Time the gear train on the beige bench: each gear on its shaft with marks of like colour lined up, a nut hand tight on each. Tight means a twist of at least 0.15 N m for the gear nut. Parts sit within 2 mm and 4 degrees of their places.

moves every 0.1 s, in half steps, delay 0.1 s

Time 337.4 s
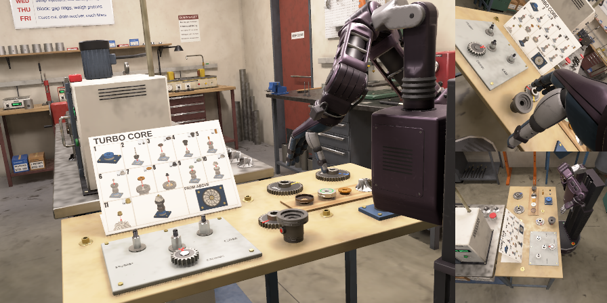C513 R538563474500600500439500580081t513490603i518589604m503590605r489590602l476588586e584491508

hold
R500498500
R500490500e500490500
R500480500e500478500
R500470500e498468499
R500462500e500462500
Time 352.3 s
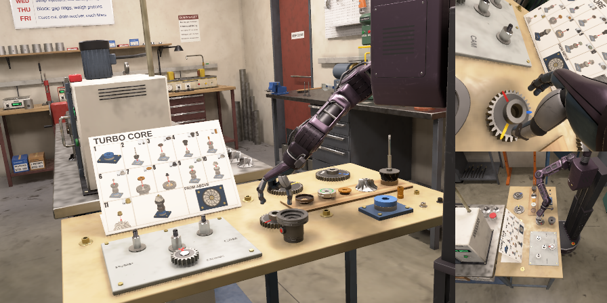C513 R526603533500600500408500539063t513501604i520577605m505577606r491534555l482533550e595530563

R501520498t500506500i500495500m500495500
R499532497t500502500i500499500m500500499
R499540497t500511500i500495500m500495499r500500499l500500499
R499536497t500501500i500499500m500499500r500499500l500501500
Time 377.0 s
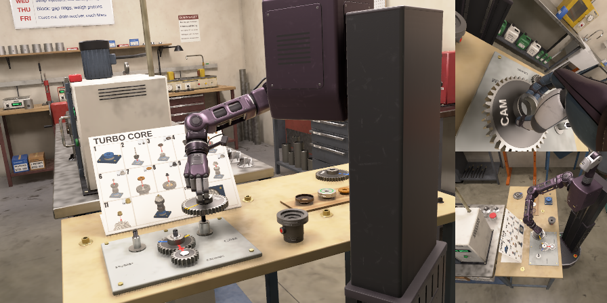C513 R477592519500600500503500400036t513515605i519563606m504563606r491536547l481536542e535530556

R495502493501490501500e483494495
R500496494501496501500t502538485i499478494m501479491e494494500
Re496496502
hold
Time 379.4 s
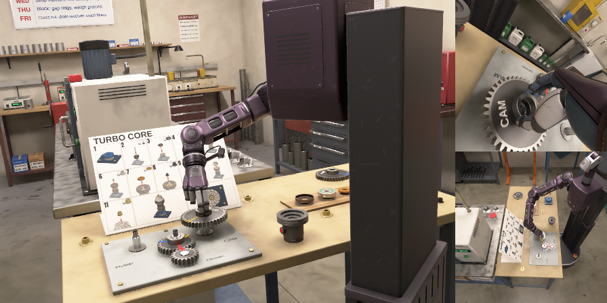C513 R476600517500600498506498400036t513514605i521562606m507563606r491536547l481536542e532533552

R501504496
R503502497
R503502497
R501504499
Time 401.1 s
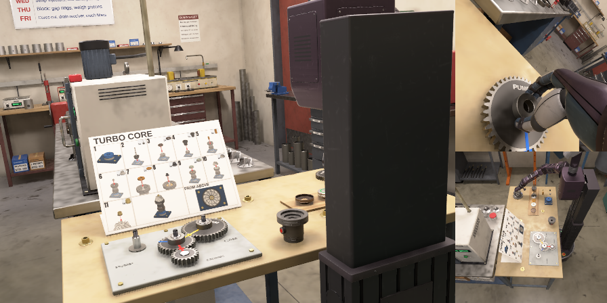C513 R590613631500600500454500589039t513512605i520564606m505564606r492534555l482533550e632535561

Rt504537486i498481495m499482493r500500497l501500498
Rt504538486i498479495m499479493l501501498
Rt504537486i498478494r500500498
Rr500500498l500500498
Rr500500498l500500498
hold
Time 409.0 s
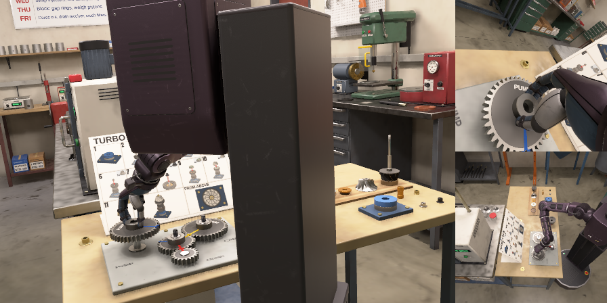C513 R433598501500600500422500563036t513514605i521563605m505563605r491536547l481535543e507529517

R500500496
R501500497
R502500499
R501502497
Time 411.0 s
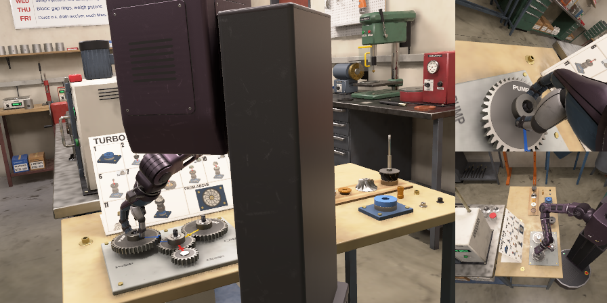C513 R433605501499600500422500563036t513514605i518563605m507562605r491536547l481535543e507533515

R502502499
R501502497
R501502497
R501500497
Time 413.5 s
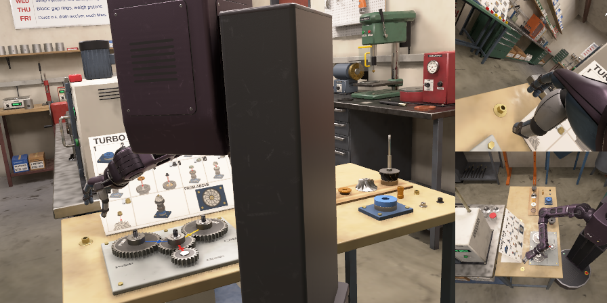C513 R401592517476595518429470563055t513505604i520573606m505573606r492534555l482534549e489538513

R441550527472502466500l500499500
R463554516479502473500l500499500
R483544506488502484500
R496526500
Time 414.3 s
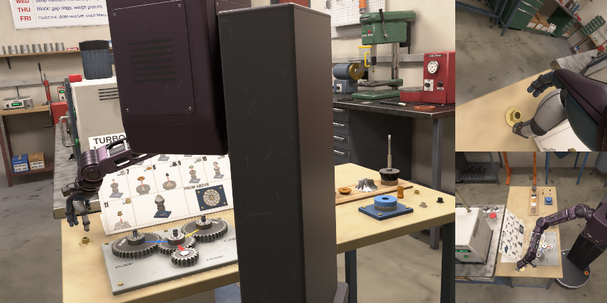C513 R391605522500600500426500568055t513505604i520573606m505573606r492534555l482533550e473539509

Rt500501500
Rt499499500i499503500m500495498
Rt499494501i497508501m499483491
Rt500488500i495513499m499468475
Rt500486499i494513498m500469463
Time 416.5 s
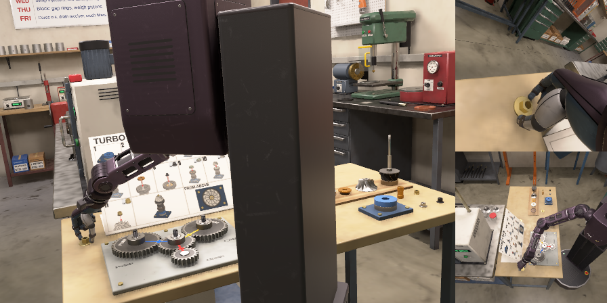C513 R393615523500600500415500553017t513518604i513560605m505537562r492534556l482533550e474541508

Rt500502501i500498501
Rt500503500
Rt500504500i500496500
Rt500505500i500495500
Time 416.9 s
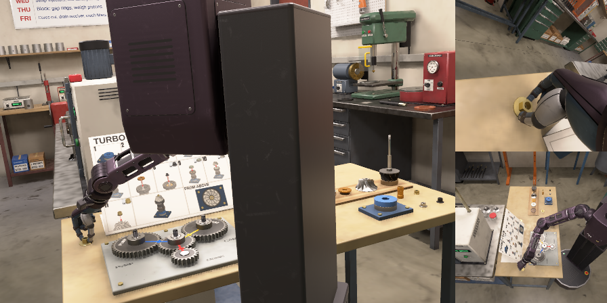C513 R393615523500600500415500553010t513523605i513555605m505537562r492534556l483533550e474541508

Rt500501500i500499500
Rt500505498i501494498m500500499r500500499
Rt501511497i502488496m500500497r500500497l500500498
Rt501515495i502485494
Ri502486495m500500497
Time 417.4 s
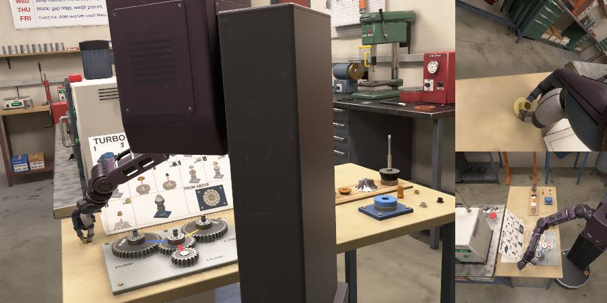C513 R393615523500600500415500553007t513525604i513552605m505537561r492534554l482533549e474541508

Rt501515495m500500497r500500498l501500498
Rr500500498
Rm500500497r500500498l501500498
Rr500500498l500500498
R501496497
R501492497m500500498r500500498l500500498
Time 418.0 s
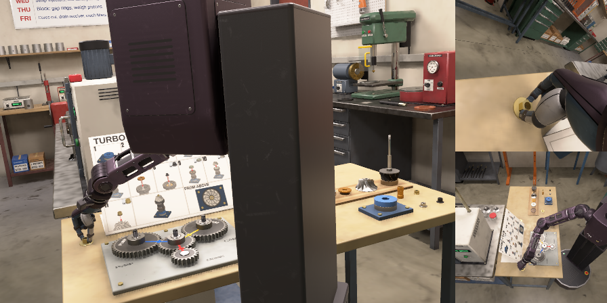C513 R393615523500600500415500553006t513526604i513552605m505537556r492534551l483533546e474541508

R499484498
R499472498
R501458497500498500500m500501498r500501498l500501499
R499434498501484502500e517460532
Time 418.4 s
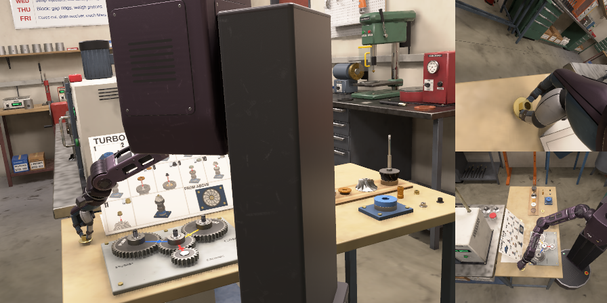C513 R393612523500600500415500553006t513526604i513552605m506537554r492533549l483533544e474540509

R497414502505468504500e522446540
R493406504511458510500e528442539
R491404505514454515500r499501499l500501499
R490406506518454517500
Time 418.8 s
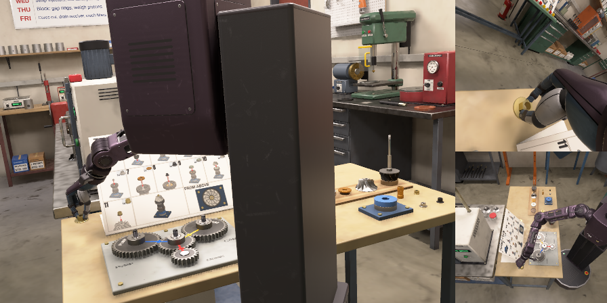C513 R392597523496600503407495536007t513526604i513552605m506538553r492534548l482534543e479531516

R489410509522454517500
R491412508524454516500
R496412505525456515500
R508414498527456514500
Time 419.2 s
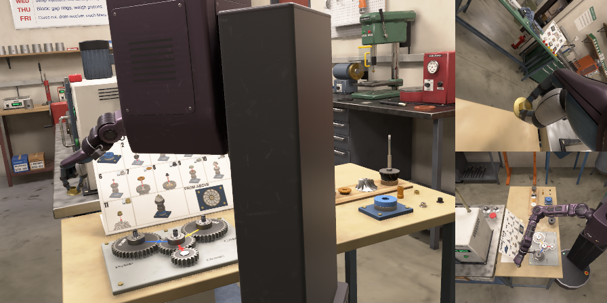C513 R389575526479596516402480496007t513526604i513552605m506538553r491535547l482535543e486517522

R524420490527456509500
R545430477524454502500
R564446466522454494500
R578472455514454484500
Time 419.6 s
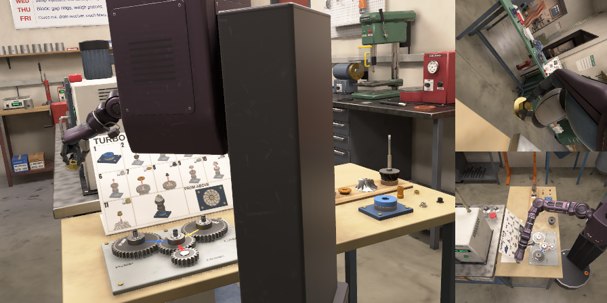C513 R394560525468591525409478465007t513526604i513552605m506538553r491535547l482535543e493509525

R586496450507456477500
R587520447500456474500
R584540449497458472500
R576558451493458469500
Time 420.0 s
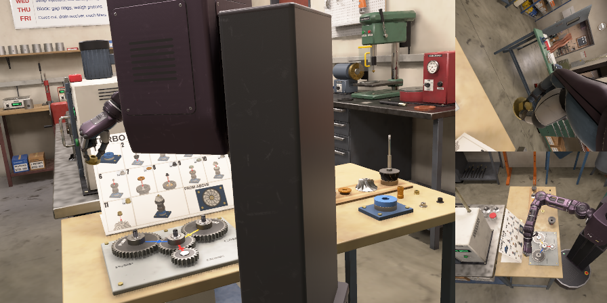C513 R411558516472593522423492437007t513526604i513552605m506538553r491535547l482535543e504503525

R566568455491458470500
R557578458489458471500
R548584464489456474500e465526500
R540590469488454477500
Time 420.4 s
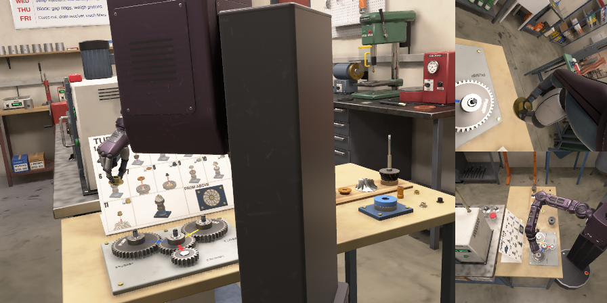C513 R426572506486598511445502417007t513526604i513552605m506538553r491535547l482535543e504506524

R530588477490454480500
R520584483493458485500
R510568489495466491500
R506546494498476497500
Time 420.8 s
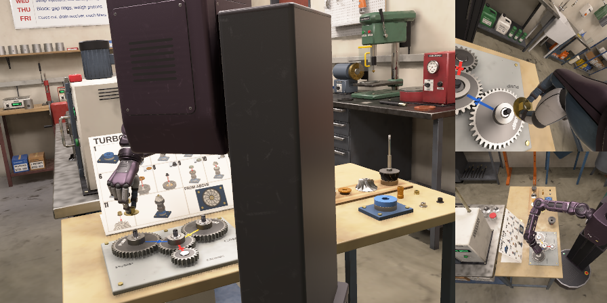C513 R433593501499600501478501402007t513526604i513552605m506538553r491535547l482535543e491517523

R504524495500488500500
R501508497502496499500
hold
hold
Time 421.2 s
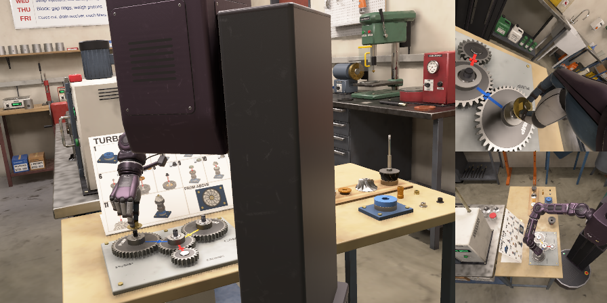C513 R433597500500600500486500401007t513526604i513552605m506538553r491535547l482535543e489519522

R501498497
hold
R500502500501500502500
R498504501
R499506498
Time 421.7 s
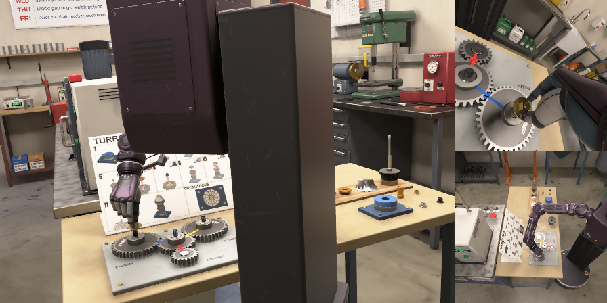C513 R433598501500600500486500401007t513526604i513552605m506538553r491535547l482535543e489519522

R501506497
R501508497
R501508497
R499508498
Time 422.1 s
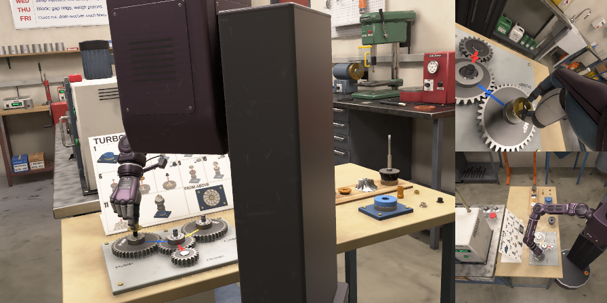C513 R433599501500600500486500401007t513526604i513552605m506538553r491535547l482535543e489520522

R499506498
R499506498
R501508497
R501508497
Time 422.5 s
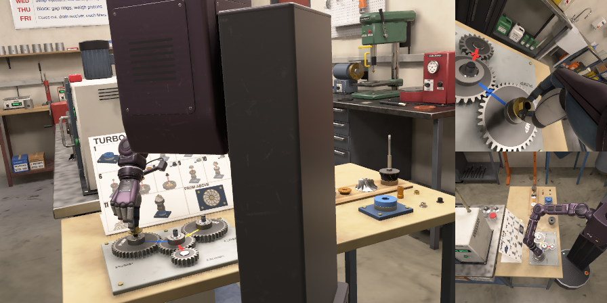C513 R433601501500600500486500401006t513526604i513552605m506538553r491535547l482535543e488521521

R502506499
R500504500
hold
hold
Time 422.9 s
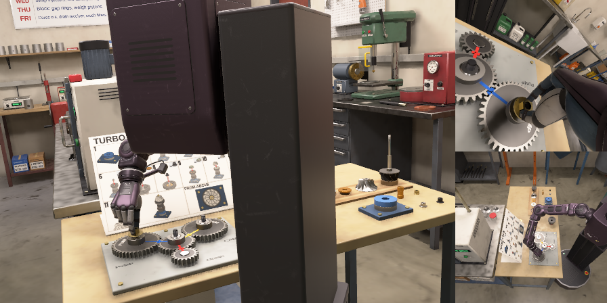C513 R433603501500600500486500401006t512526604i513553605m506538553r491535547l482535543e488522521

Rt502511497i502489497r500501500
R499498498499500498500t501504499i501496499
R502496499t500499500i500501500r500499500
R506496499t500497500i500503500r500499500
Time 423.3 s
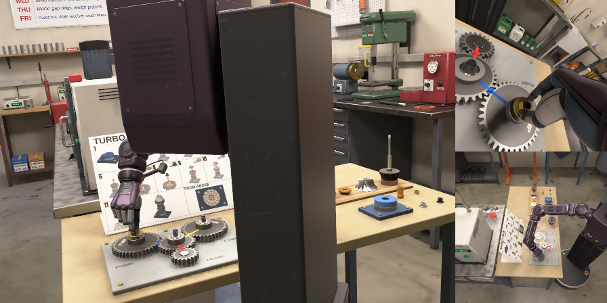C513 R433602501500600500486500401007t513526604i513553605m506538553r491536547l482535542e488522521

R520496497t500495500i500504500
R529498498t500492500i500506499m500499504r500500503l500499501
R526498512t500494501i500505500m500500505r500499503l500499504
R508500525t500496500m500500505r500499506
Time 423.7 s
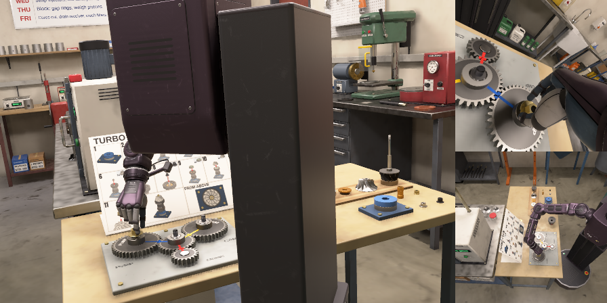C513 R437602501500600500486500401015t513520604i513559605m506537555r492535548l482534543e491521522

R471500525m500500505l501499505e470504497
R440500509m500499504
R441498473m500499504r500500502l501499503
R463498443i496492499r500500502
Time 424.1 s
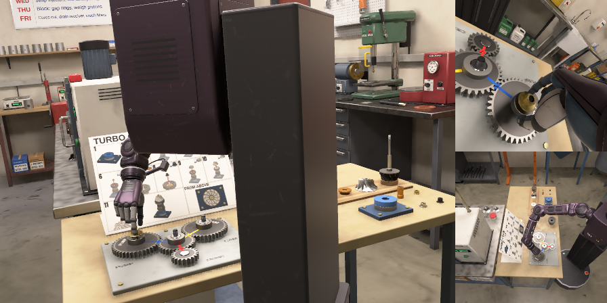C513 R432602504500600500487500401022t512518604i514567606m506537561r492534553l482533548e487521521

R520502448
R561500477i500499500l500500501
R560498522
R534498552t510505501
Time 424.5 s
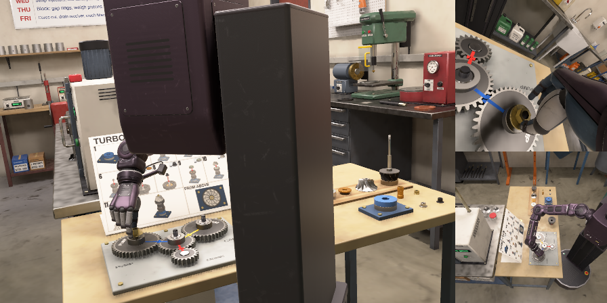C513 R436602498500600500486500401023t507513604i512561605m506536562r492534555l482533550e489521521

R478498549t504504500
R437500520t501501500e445512491
R439500474
R460500447
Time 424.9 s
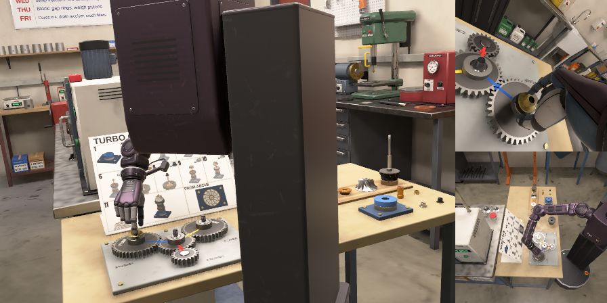C513 R432602504500600499487499401021t513518604i514567606m506536562r492534555l482533550e487522521

R520502448
R563498476
R562498521
R532498553t509506501
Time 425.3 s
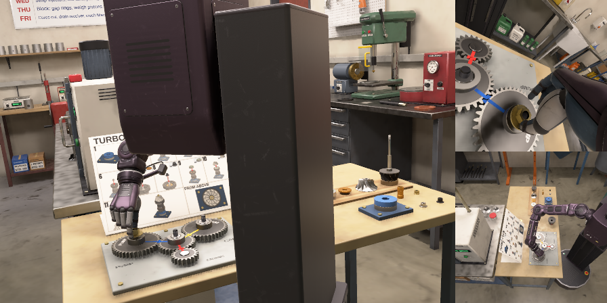C513 R436602498500600500486500401024t507513604i513561606m506536562r492534555l482533550e489521521

R476498550
R439500519t501501500e445512491
R441500473t499500500
R459500445
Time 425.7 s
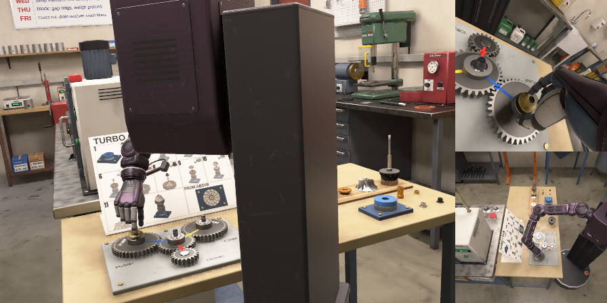C513 R432602504500600499487499401021t513518605i514567606m506536562r492534555l482533550e487522521

R520502448
R561498477
R560498522
R535498554t511505500
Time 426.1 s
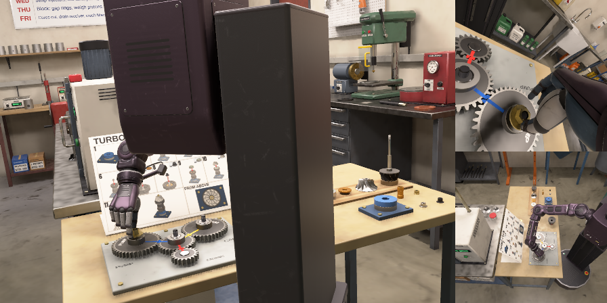C513 R435603498500600500486500401024t505513604i513561606m506536562r492534555l482533550e488521521

R478498549
R439500519t502501500
R439500474t499500500e455508492
R461500444
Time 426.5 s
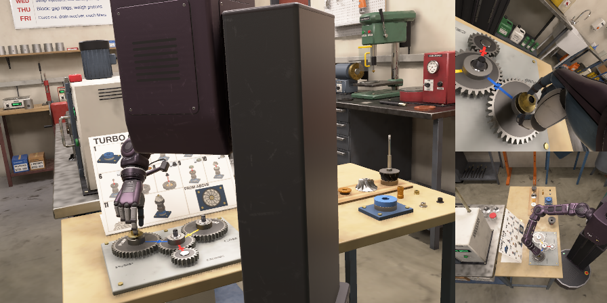C513 R432602504500600499486499401021t514518604i514567606m506536562r492534555l482533550e487522521

R520502448
R561498477
R560498522t502500500
R534500552t511504501
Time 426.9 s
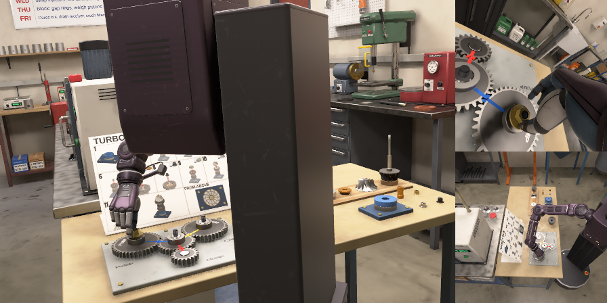C513 R435603498500600500486500401023t506513604i513561606m506536562r492534555l482533550e488521521

R480500547t505503500
R439500519t501501500
R439500474e455508492
R462500446
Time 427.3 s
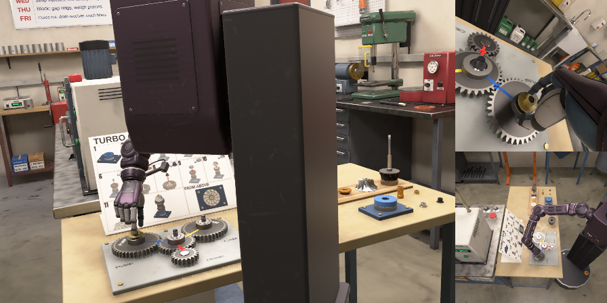C513 R432602504500600499486499401021t514518605i514566606m506536562r492534555l482533550e487522521

R521500450
R562498479
R560498522
R534498552t509505501
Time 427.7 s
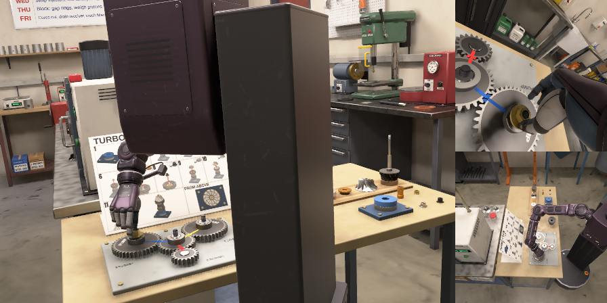C513 R436603498501600500486500401023t507513604i513561606m506536562r492534555l482533550e488521521

R478498549
R438502517t501501500
R441502473t499500500e455510492
R459498445
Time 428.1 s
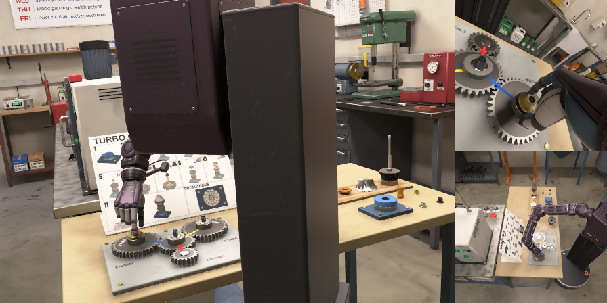C513 R432603504500600499486499401021t513518605i514567606m506536562r492534555l482533550e487522521

R520500448
R562498479
R560498522
R534500552t511505500
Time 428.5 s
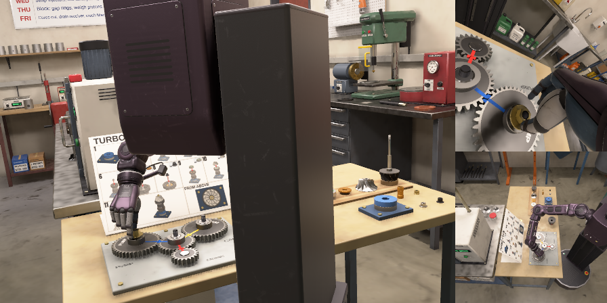C513 R436603498501600500486500401023t506513605i513561606m506536562r492534555l482533550e488521521

R478500549t505503500
R439500519t501501500
R441500473e455508492
R459500445i498494499
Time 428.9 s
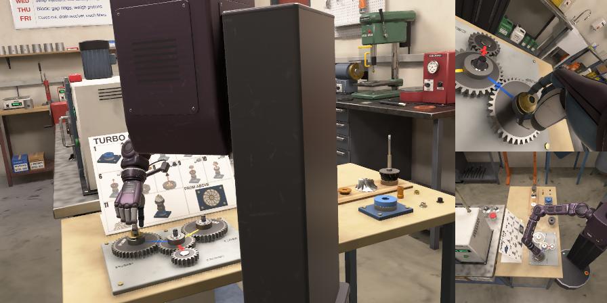C513 R431603503500600500486500401020t513518605i514564606m506536562r492534555l482533550e484522520

R518502449i499497500
R561498477i499499500
R560498522i499500500
R534498552t510505500
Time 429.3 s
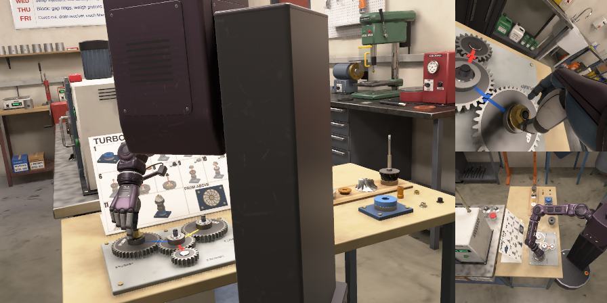C513 R436603498501600500486500401023t506513605i513561606m506536562r492534555l482533550e488521521

R478498549
R439500519t501501500
R439500474e457510491
R461500444i497493499e482500497
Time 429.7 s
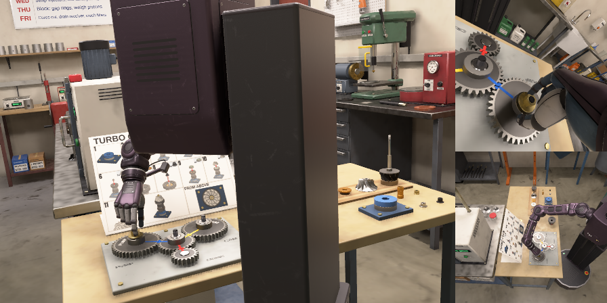C513 R432603504500600499487499401021t513518605i514567606m506536562r492534555l482533550e486522521

R520502448e522490505
R562498479i500499500
R560498522
R533500550t509505500
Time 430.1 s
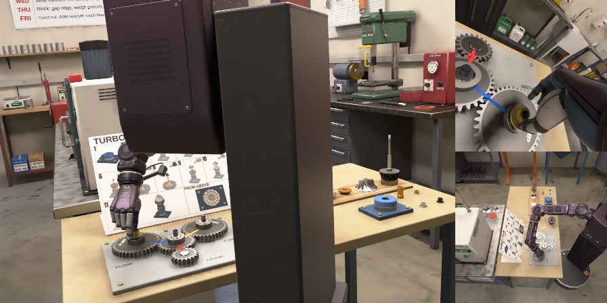C513 R436603498501600500486500401023t507513605i513561605m506536562r492534555l482533550e488521521

R478498549
R440500525
R444500508
Rt500499500
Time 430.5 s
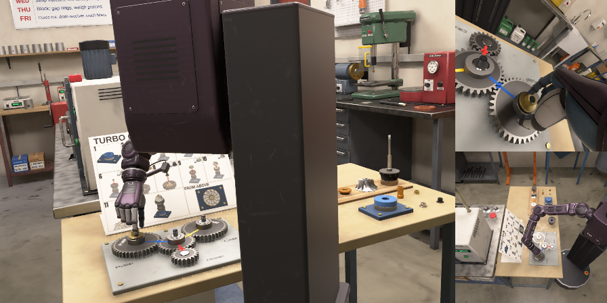C513 R432603505500600499487499401022t513518604i515569606m506536562r492534555l482533550e486522521

Ri499492499
Ri500498499
hold
Ri500501500
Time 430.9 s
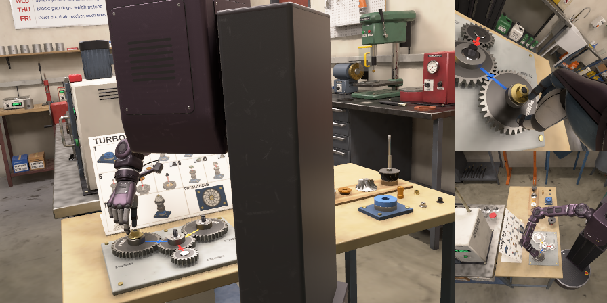C513 R430603506500600500486500401018t513517604i513560605m506536562r492534555l482533550e483523520

R500498496
hold
hold
hold
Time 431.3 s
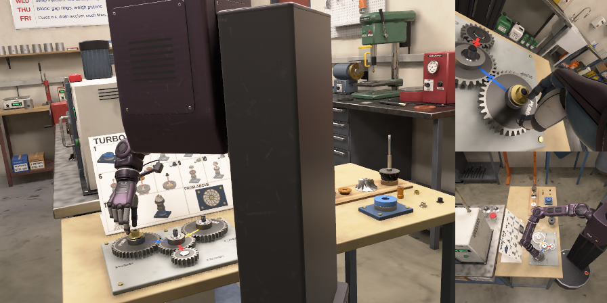C513 R430603506500600500486500401019t513517604i513561605m506536562r492534555l482533550e484523520

R496498463
R496500432e501496502
R527500441e526488508
R559498478e549482512
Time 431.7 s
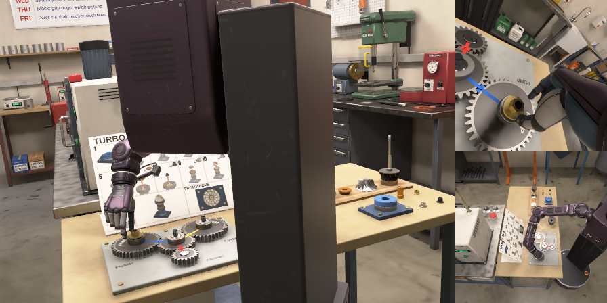C513 R431603497500600500486500401021t510515604i513561605m506536562r492534555l482533550e485522521

R558500523t503503500e543486509
R531500551t508508500
R478498549t502504500
R439500519t500501500
